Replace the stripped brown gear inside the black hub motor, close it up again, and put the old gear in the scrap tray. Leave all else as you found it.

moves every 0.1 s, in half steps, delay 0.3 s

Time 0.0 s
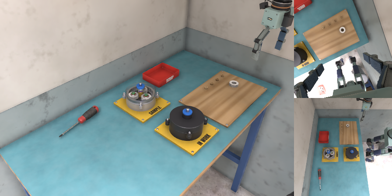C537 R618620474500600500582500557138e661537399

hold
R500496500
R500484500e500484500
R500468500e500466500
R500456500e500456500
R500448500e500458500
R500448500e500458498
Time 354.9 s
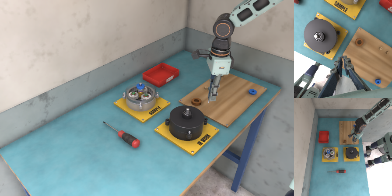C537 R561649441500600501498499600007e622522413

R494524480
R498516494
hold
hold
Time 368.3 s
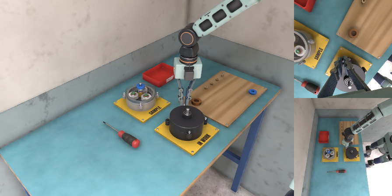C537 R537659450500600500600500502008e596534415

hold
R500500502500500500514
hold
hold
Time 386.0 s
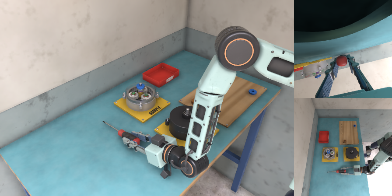C537 R486673413432531566431501428033e554564384

R555418594516536482500e534444510
R565418591514538480500e536446512
R575420585512542478500e536450510
R583426577508544476500
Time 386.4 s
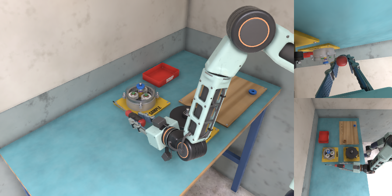C537 R494656429449530581419515443033e560551384

R593438569502546474500
R601448559496546472500
R606456543488546470500
R612458531482548470500
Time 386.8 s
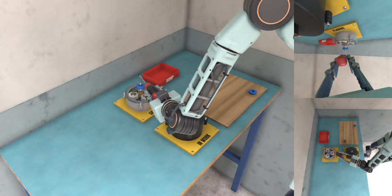C537 R511639447481530593410533471033e569541387

R608464511474548474500
R600470493464546476500e542472528
R588476473456540480500e546472530
R576480457450536486500
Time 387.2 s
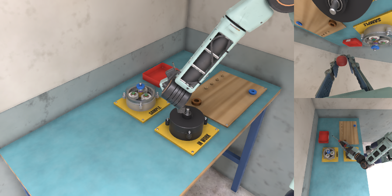C537 R534630455521541589414551497033e577533390

R553482444446530494500
R533480432442526503500
R513478426440518511500
R495472422440512517500
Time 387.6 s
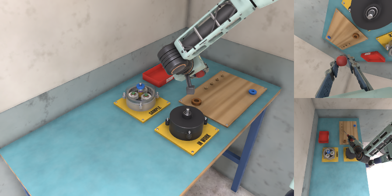C537 R552625448549563561421561501033e588527395

R475466422442506523500
R459464424444502529500
R447470426446498536500
R439478433450496540500
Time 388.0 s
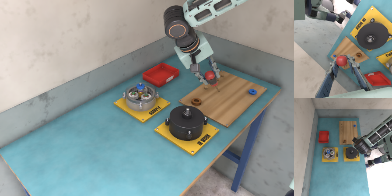C537 R554619432547586522415550486033e599521397

R441496445460494538500
R452514460472494532500
R470522476484496520500
R488520490
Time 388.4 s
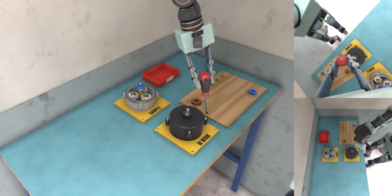C537 R542613417522597487406517470033e607519399

R496512496498500502500
hold
hold
hold
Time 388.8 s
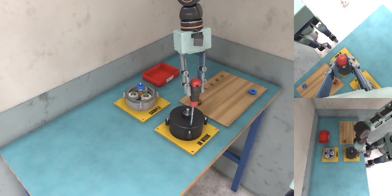C537 R537617413510597478406503467033e608519401

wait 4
Re492498486
Re486494474
Re486494470
Re486494472
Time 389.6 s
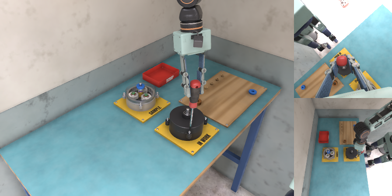C537 R537617413510597478406502467033e607519400

Re488496474
hold
hold
hold
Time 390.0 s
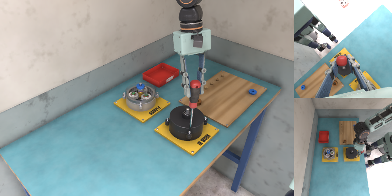C537 R537618413510597478406502467033e604518394

R500504502
R500510502
R502518502
R502522502
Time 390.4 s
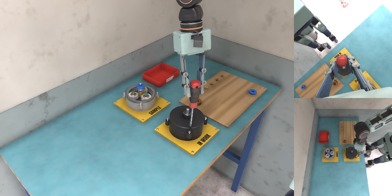C537 R537618413510597478406502467033e604518393

R502520500
R500518500
R500514500
R500516500
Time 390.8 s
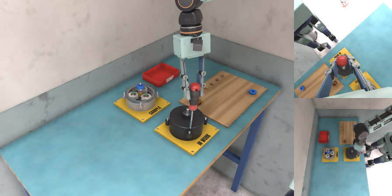C537 R537622413510597478406502467033e603519394

hold
hold
R504512500504500504500
R508506502510500508500
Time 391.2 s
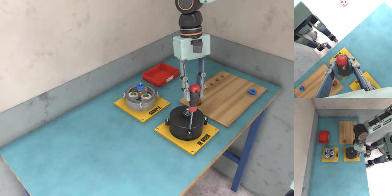C537 R537622413510597478406502467033e603519395

R508504502516500510500
R504504502520500508500
R502504500522502506500
R502504500522502504500
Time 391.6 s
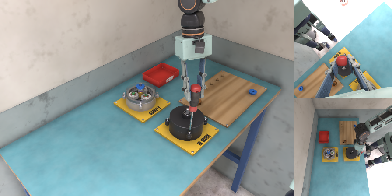C537 R538622413506598481406500467033e607516391

R504504500520500504500
R504504502516500502500
R502506502512500500500
R502506504510500498500
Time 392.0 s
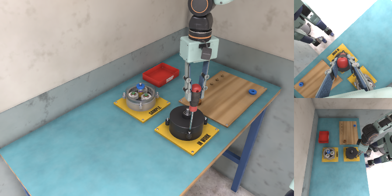C537 R538622412500600494405498468033e611513385

R504506504506500498500
R504506504502500496500
R504506504500500496500
hold
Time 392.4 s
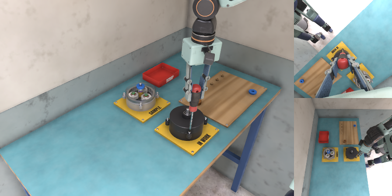C537 R538622412498600500406499467033e612512383

hold
hold
R500506502500548496500
R498506500500596496500
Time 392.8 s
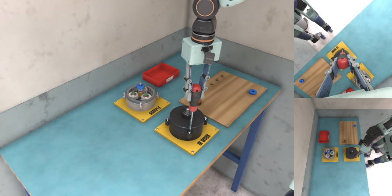C537 R538622412498600499406498467032e612512383

R498506500500612496500
R502506500500614498500
R502506500500618500500
R502506500500616500500
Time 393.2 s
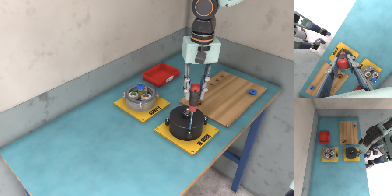C537 R538622412500600500401500511032e611512382

R502506500500614500500
R502504498500614500500
R502506498500614500500
R502506498500616500500
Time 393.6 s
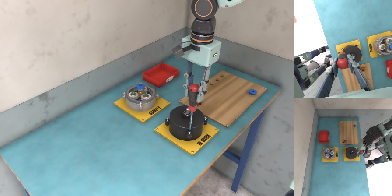C537 R538622412500600500444500583032e610512380

R502506498498616500500
R500504498498616500500
R500504496500614500500
R500504496500616500500
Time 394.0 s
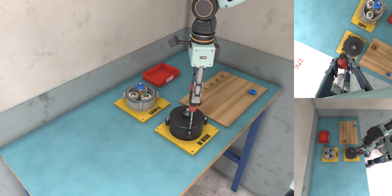C537 R539622412500600500526500597033e609512378

R500504498500614500500
R498504498498616500500
R498504498500616500500
R498504498500614500500e492500484
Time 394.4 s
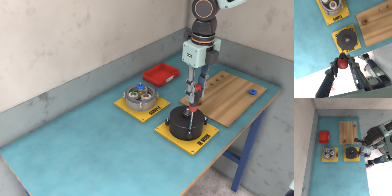C537 R539622412500600500590500544032e609512376

R498504498500614500500
R496504500500614500500
R496504500500614500500
R498504500500610500500
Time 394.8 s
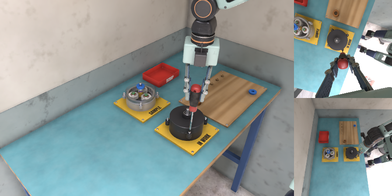C537 R538622411500600500592500461032e607512374

R498504500500570502500
hold
R500502500500504500500
hold
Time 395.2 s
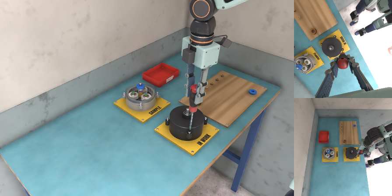C537 R538622411500600500537500407032e606512372

hold
R500496500
R500490502500492500500
R500490502500452500500
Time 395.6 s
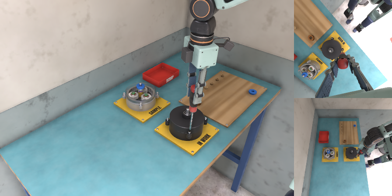C537 R538622411500600500533500405032e606512372

R500494500500410500500
R502498500500392500500
R502500500502388500500
R502500500500386500500
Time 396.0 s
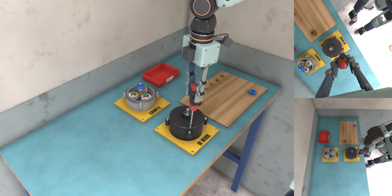C537 R538621411500600500563500422032e607512373

R502500500500386500500
R502500502500384500500
R502500502500384500500
R500500502500386500500
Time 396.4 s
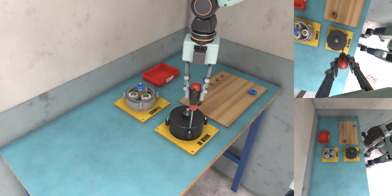C537 R538621412500600500600500495032e608512375

R500500502500386500500
R500500502502386500500
R500500502502386500500
R500500500500388500500
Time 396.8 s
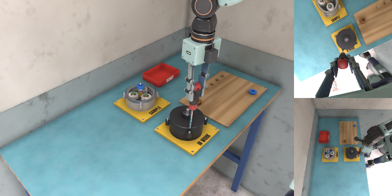C537 R538621412500600499569500573032e609512377

R500500500500384500500
R500498502500386500500
R498498502502384500500
R498500502502386500500
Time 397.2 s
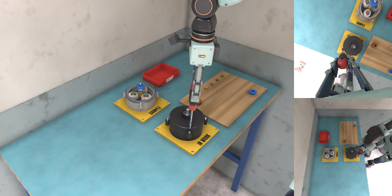C537 R538621412500600500490500600032e610512378

R498500500500384500500
R498500500500384500500
R498500500502388500500
R498500498502386500500
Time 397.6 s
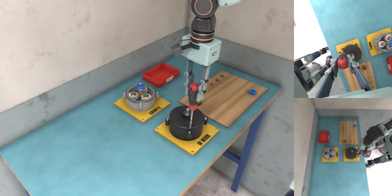C537 R538621412500600500418500557032e611512380

R500500498500396500500
R500500500500434500500
R500500500500476500500
hold
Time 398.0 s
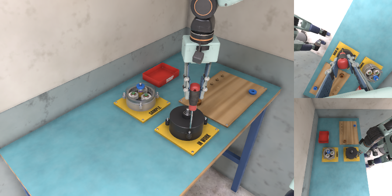C537 R538621412500600500403500478032e611512382

hold
hold
hold
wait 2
R500500498
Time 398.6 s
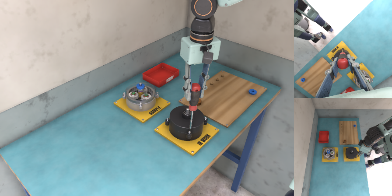C537 R538621412500600500405500468032e611512383

R500504498
R498508498
R498508500
R500506500500508500500
R502504500500546500500
R502504500500590500500
R502504502498610500500
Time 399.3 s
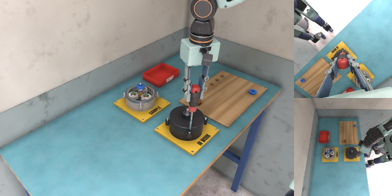C537 R537622412500600500405500468032e611512383

R502504502498616500500
R502504500498618500500
R502504498500616500500
R502504498498616500500
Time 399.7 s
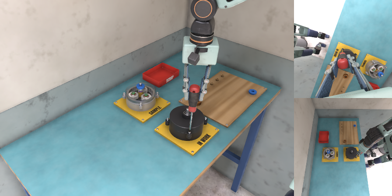C537 R538622412500600500405500532032e610512381

R502504498498614500500
R502504498498618500500
R500504498498616500500
R500504498498616500500
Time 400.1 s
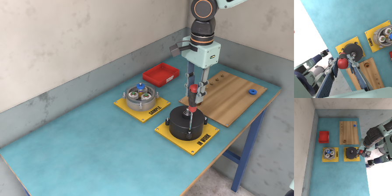C537 R538622412500600500462500593032e609512379

R500504498498614502500
R500504496500616502500
R500504496500618502500
R498504498498616502500e492500486
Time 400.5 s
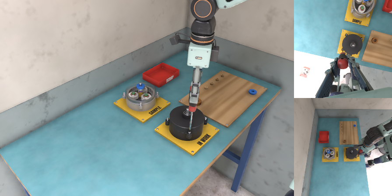C537 R538622412501600500545500589032e609512377

R498504500498614502500
R496504498498616500500
R496504498500616500500
R498504500500616502500
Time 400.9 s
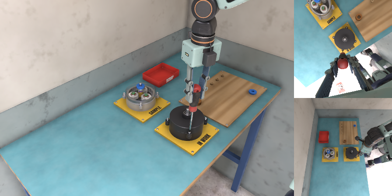C537 R538622412500600500597500524032e608512375

R498504500500616502500
R498504500500614502500
R498504500500606502500
R498504502500568502500
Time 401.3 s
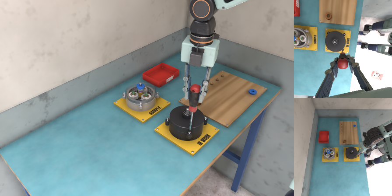C537 R538622411500600500582500442032e606512373

hold
hold
hold
R500496500
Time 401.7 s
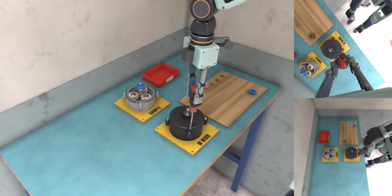C537 R538622412500600500533500406032e605512372

R500490500500494500500
R500488500500454500500
R502494500502410500500
R502498500502390500500
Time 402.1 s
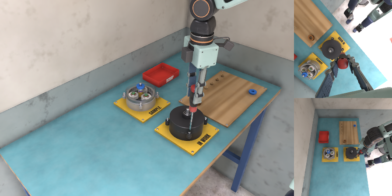C537 R538621412500600500535500406032e606512372

R502500500500384500500
R500500500500386500500
R500500500500386500500
R502500500500386500500
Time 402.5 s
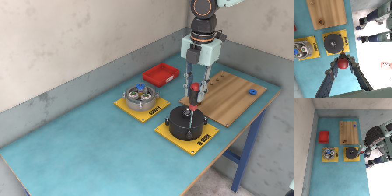C537 R538620411500600500589500455032e608512373

R502500502500386500500
R502500502500386500500
R500500502500386500500
R500500502502388500500
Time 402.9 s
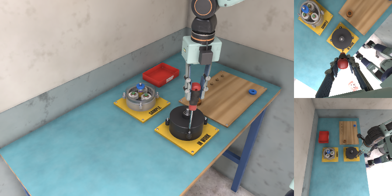C537 R538621412500600500592500538032e609512375

R500500502502388500500
R500500500500386500500
R498500500500386500500
R498500500502384500500
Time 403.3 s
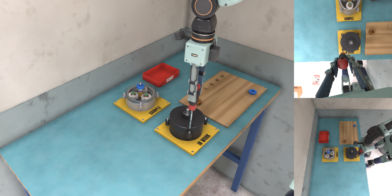C537 R538621412500600500532500595032e610512377

R498498500502386500500
R500498500500386500500
R500500500500386500500
R498500500500386500500
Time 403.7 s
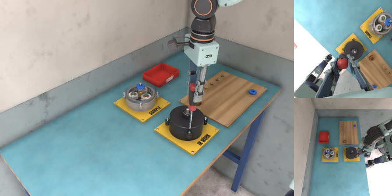C537 R538621412500600500450500586032e610512379

R498500500502386500500
R498500500502384500500
R500500498500392500500
R500500500500432500500
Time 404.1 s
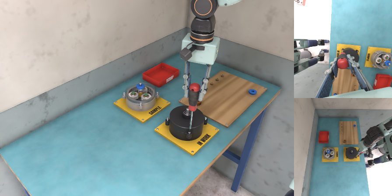C537 R537621412500600500402500519032e611512381

hold
hold
R500502500500500500500
R500508500
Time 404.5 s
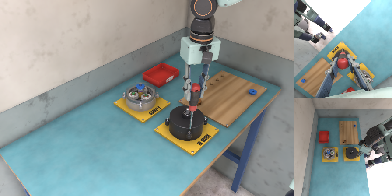C537 R537621412500600500405500468032e611512382

R500512500500508500500
R500508500500548500500
R502504500500590500500
R502504500498610500500
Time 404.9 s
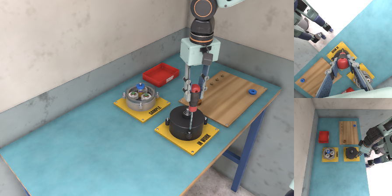C537 R537622412500600500405500470033e611512383

R502504500498616500500
R502504498498614500500
R502504498498616500500
R500504498498614500500
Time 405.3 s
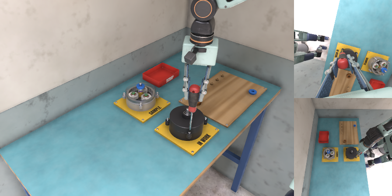C537 R538622412500600500409500542032e610512381

R500504498498616500500e492500486
R500504498498616500500
R500504498498616502500
R500504498498614502500
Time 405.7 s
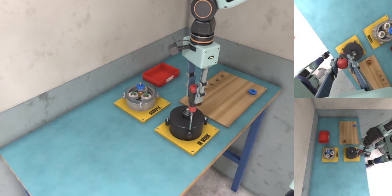C537 R538622412500600500473500596032e609512378

R500504498498616502500
R500504496498616500500
R500504496498618500500
R500504498498614502500
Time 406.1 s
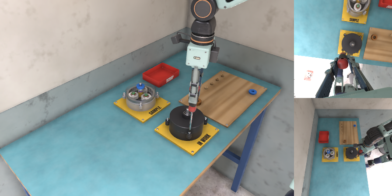C537 R538622412500600500554500584032e608512376

R500504498498616502500
R498504498498616502500
R496504498498614500500
R496504498498618500500
